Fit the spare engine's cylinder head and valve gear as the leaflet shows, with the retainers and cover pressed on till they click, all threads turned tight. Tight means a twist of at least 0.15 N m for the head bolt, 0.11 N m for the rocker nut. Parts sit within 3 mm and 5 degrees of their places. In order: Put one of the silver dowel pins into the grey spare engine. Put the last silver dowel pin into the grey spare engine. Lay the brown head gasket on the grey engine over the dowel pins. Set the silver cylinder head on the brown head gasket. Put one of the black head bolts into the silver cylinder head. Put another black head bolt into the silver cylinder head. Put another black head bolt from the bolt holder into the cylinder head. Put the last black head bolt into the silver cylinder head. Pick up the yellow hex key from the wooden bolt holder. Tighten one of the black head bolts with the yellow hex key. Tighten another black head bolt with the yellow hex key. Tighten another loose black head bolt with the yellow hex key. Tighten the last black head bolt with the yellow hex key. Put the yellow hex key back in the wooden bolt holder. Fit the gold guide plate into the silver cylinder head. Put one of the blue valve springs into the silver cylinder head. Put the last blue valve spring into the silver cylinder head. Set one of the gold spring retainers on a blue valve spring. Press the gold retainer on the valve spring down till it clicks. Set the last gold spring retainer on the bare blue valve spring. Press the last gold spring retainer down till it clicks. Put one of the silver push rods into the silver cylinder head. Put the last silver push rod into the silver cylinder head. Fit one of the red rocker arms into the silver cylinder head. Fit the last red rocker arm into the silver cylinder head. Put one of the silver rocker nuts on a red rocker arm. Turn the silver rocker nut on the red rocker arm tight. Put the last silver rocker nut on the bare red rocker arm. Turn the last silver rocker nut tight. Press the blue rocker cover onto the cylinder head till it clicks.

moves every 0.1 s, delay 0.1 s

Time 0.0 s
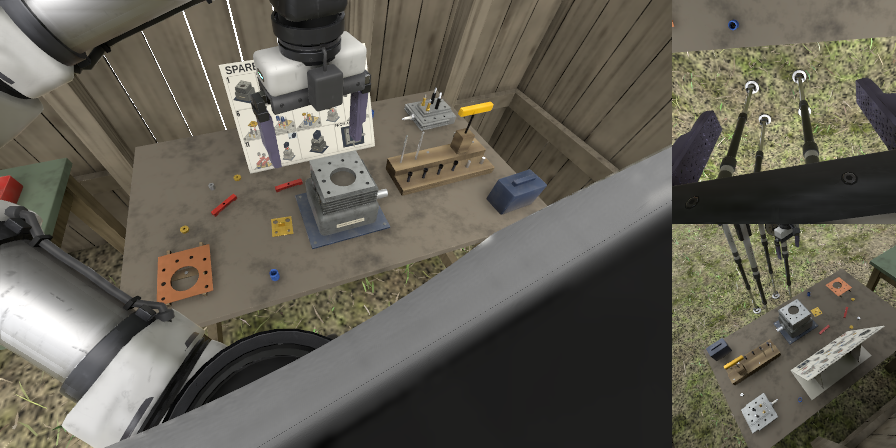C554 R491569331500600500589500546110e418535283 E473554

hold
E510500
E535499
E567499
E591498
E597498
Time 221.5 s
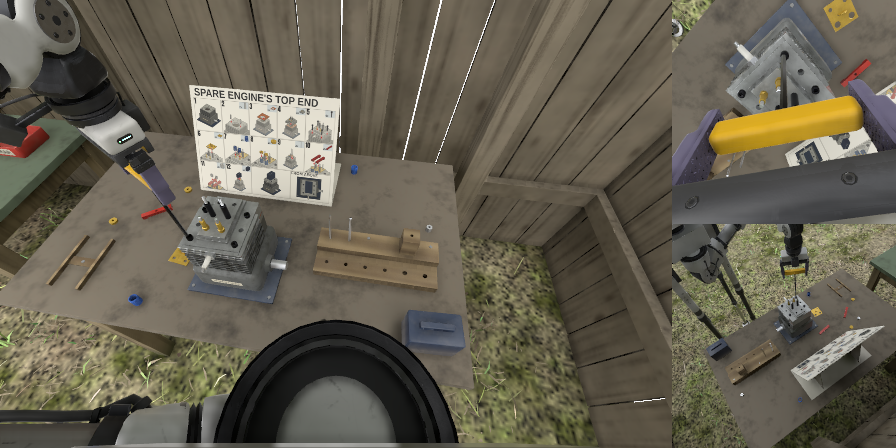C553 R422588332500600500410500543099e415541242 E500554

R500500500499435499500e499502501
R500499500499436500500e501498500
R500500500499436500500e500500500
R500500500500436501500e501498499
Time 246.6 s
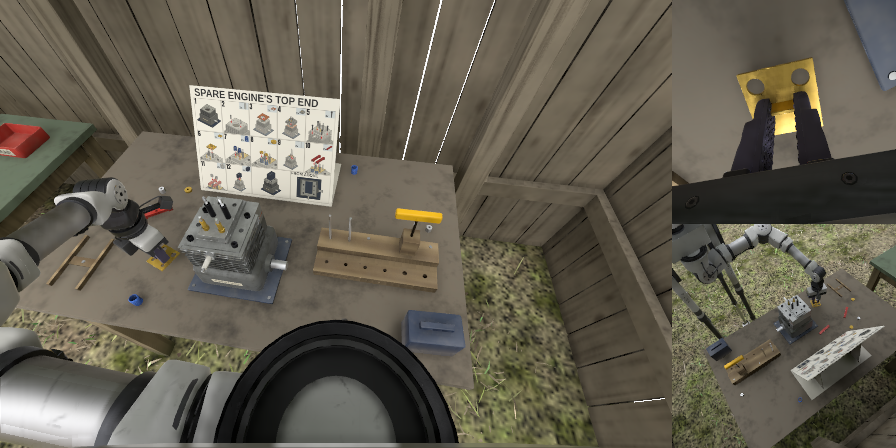C553 R390658342500600500579500438017e409562260 E500554

R520436521500555499500
R521435522500556500500
R522436521500557500500
R524438519500559500500
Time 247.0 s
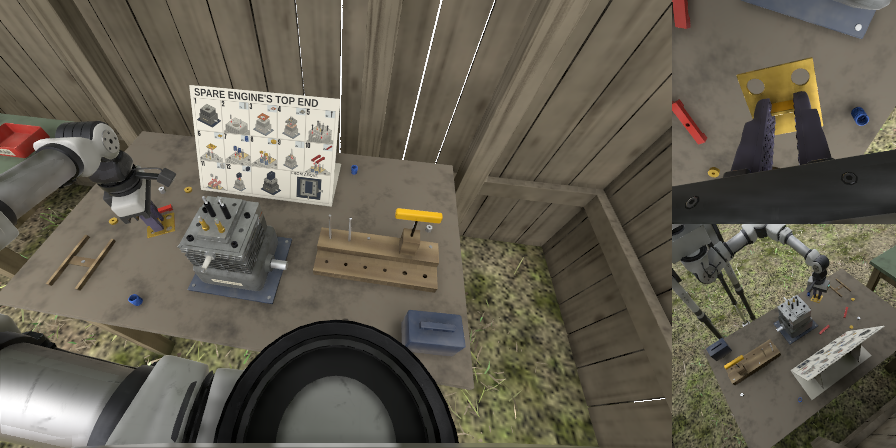C553 R396635349500600500524500403017e411555262 E500554

R527441517500561499500
R534449512501562499500
R540460506501562500500
R547474497501562500500
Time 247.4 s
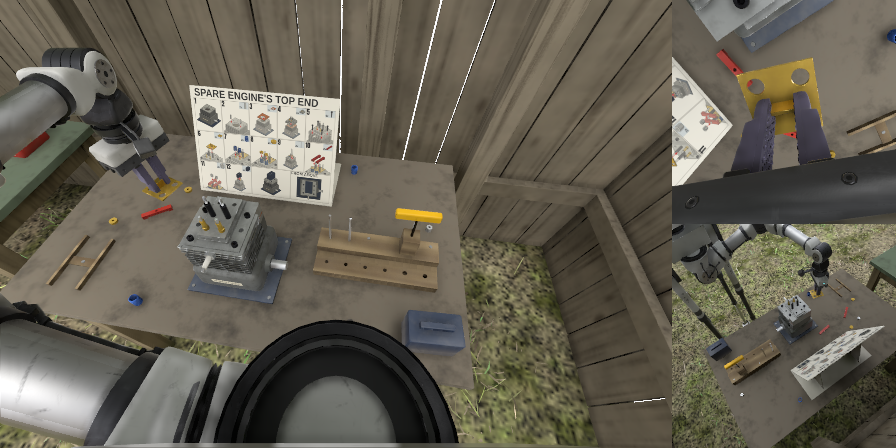C553 R409610356500600500437500423017e414546266 E500554

R551486491500561500500
R550498486499554500500
R546505484499545500500
R534507487500532499500
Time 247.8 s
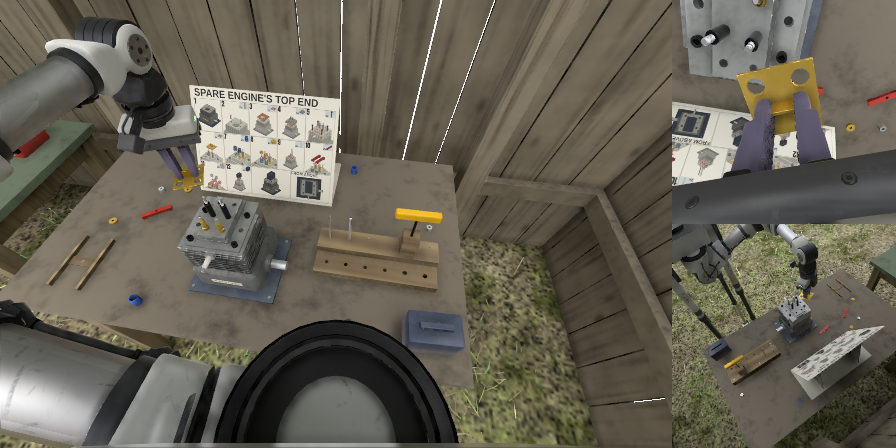C553 R429605353499600500400499491017e414546263 E500554

R522506492500520499500
R510503496500509499500
hold
R500500500
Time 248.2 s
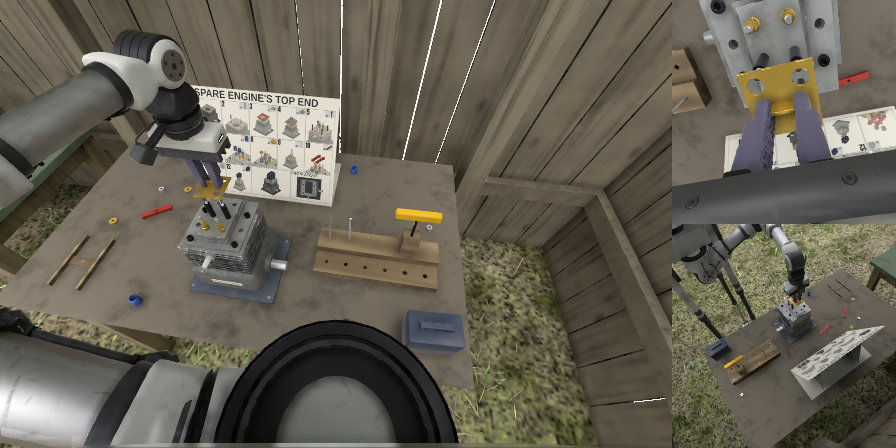C553 R437607350500600500401500516017e413547262 E500554

hold
hold
R499506500
R499512500
R499518500
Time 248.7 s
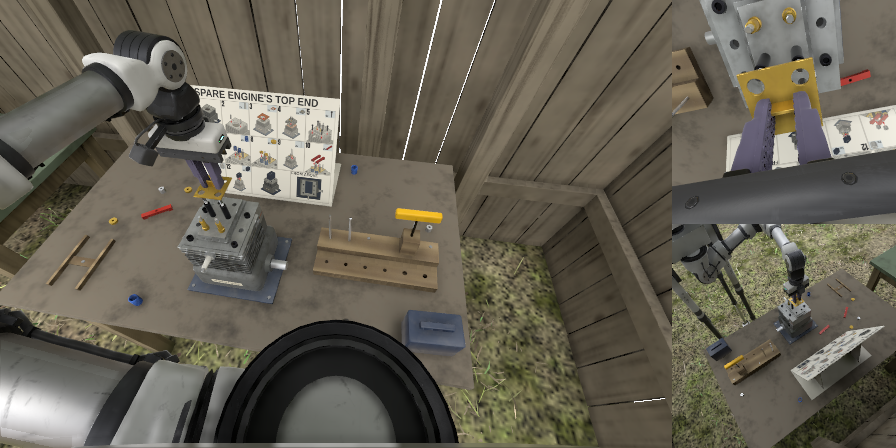C553 R437608350500600500401500516017e413548262 E500554

R499518501
R500515500
R500511500
hold
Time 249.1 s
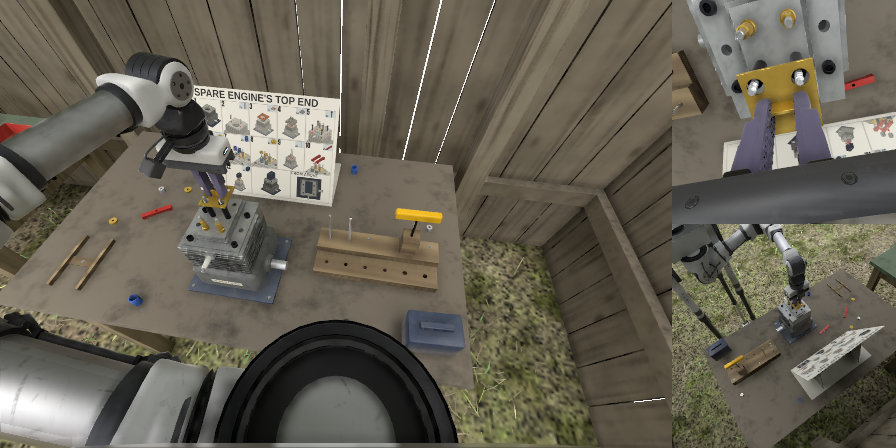C553 R437614350500600500401500516017e412551263 E500554

R499506500
hold
hold
R500501500
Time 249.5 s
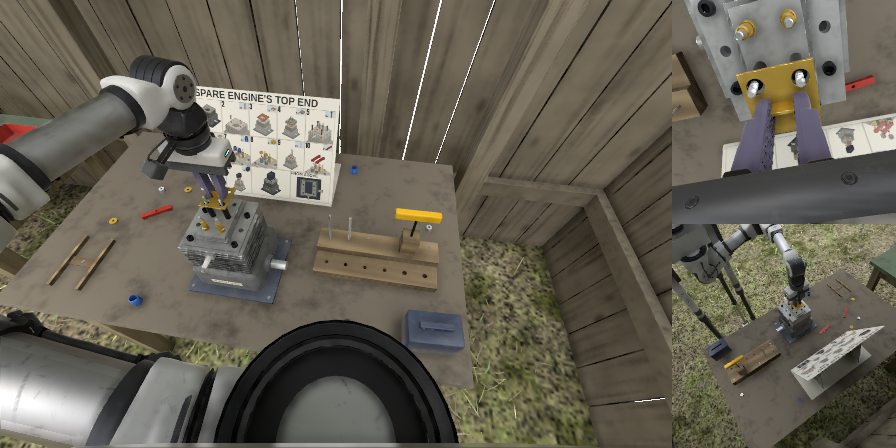C553 R437615350500600499401500516017e412551264 E500554

R500497499
R500488499
R500480499
R500480500
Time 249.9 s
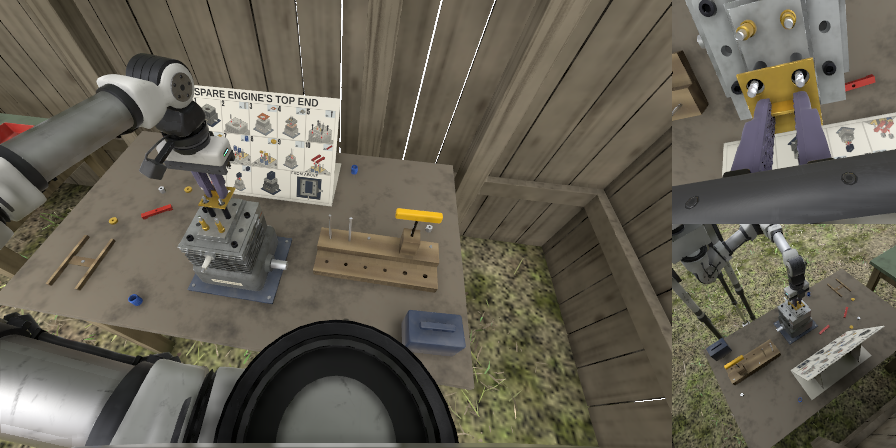C553 R437612350500600500401500516017e413549262 E500554

R500486501
hold
hold
hold
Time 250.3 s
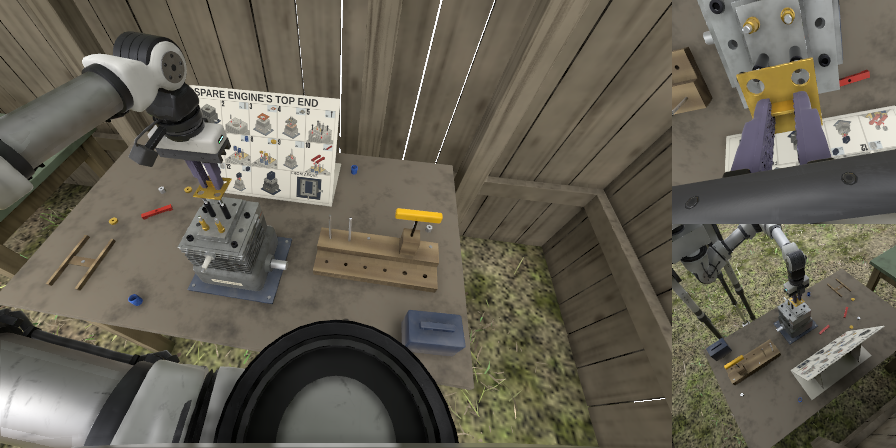C553 R437607350500600500401500516017e413547262 E500554

R500506500
R500512499
R500517499
R500517500
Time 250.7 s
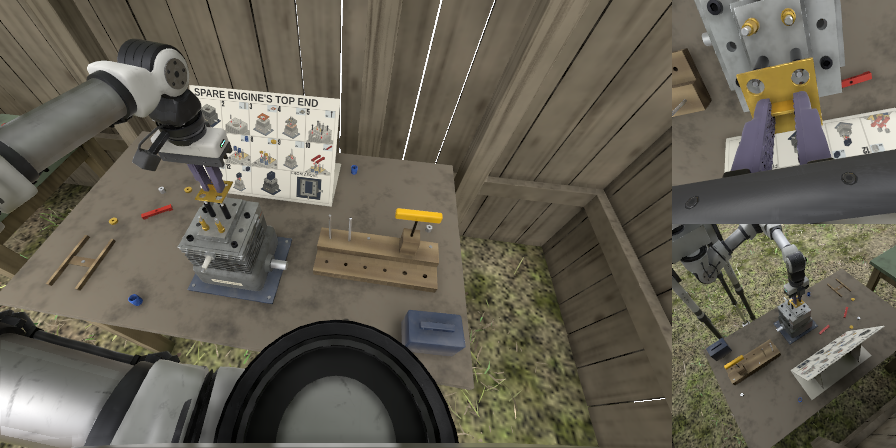C553 R437611350500600500401500516017e412549262 E500554

R500514501
R500511500
hold
hold
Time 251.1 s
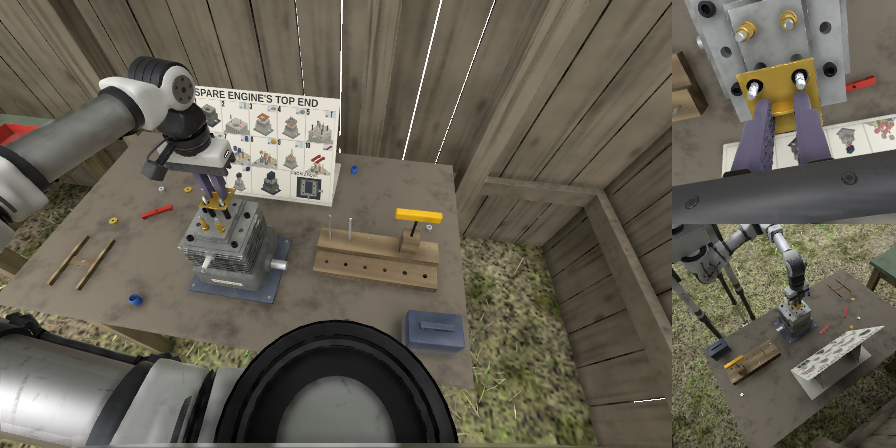C553 R437616350500600500401500516017e412551263 E500554

hold
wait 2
R500506500
R500512500
R500517500
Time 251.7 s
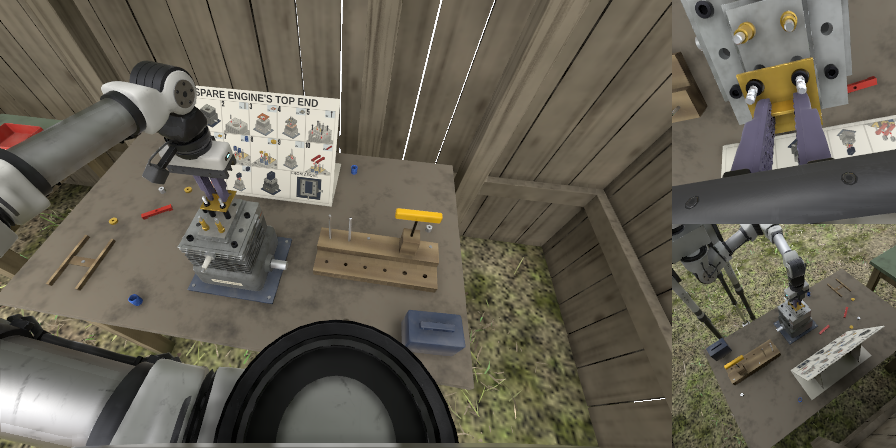C553 R437617350500600500401500516017e412551263 E500554

R500518500
R500516500
R500511501
R499505501
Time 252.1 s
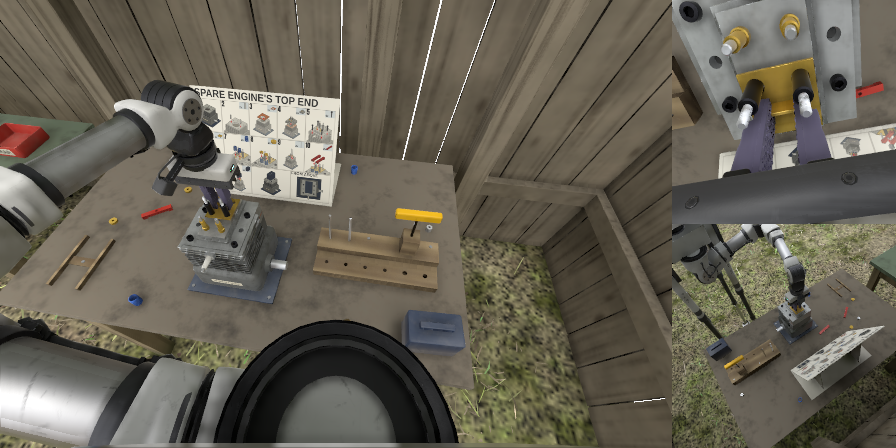C553 R437624350500600500401500516017e411555263 E500554

hold
hold
R500502500500500500510
R500502500500500500508
hold
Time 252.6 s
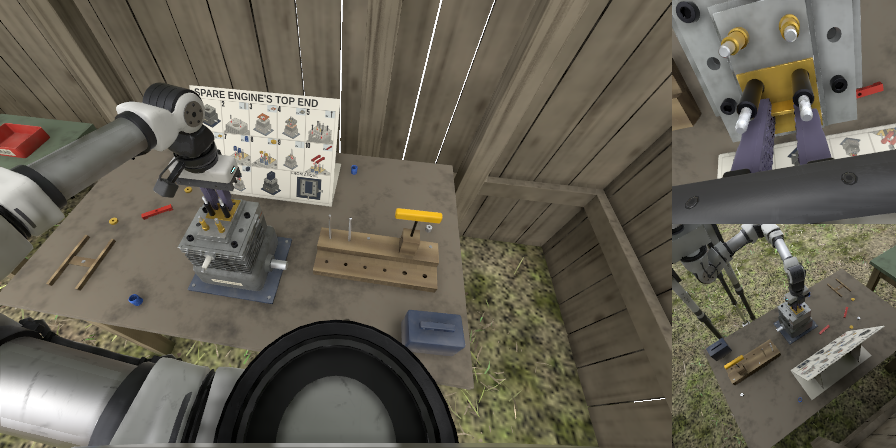C553 R437624350500600500401500516018e411555263 E500554

hold
hold
hold
R500497500
R500490500
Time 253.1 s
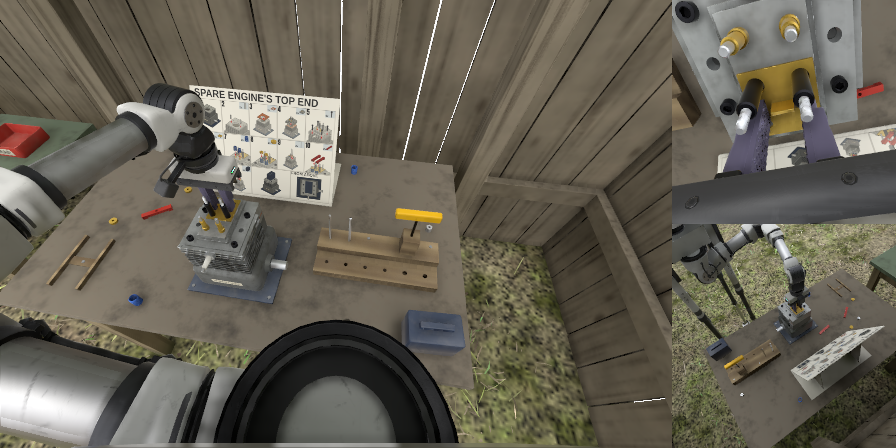C553 R437624350500600500401500516025e411555263 E500554

R500478500
R500465500
R497462501
R492468502500499500500
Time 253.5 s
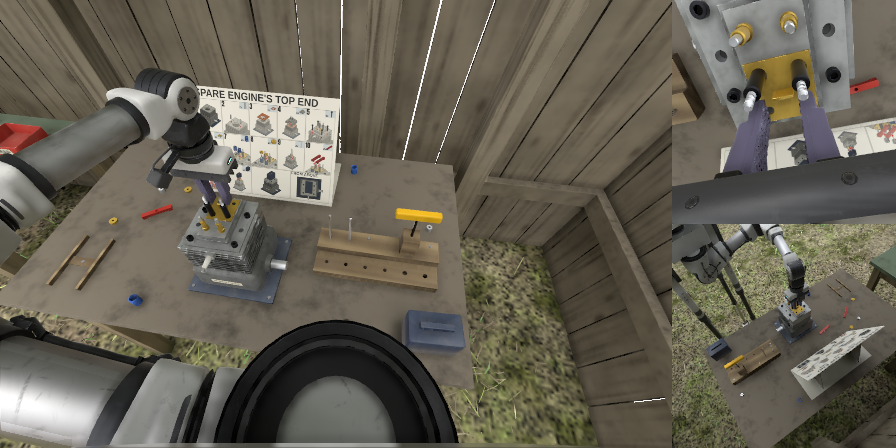C553 R437614350500600500401500516025e412549262 E500554

R480479506500499500511
R464485511500498500500
R452495509499497500500
R447508501500497500500
